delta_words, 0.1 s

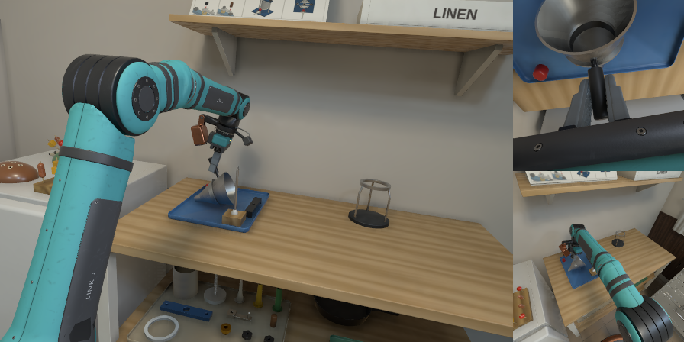R -122 302 1066, -26 96 3, -11 0 -99, 17. Camera 439, 2 27 96, 100 -9 0

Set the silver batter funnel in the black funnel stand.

R up 6 close 17
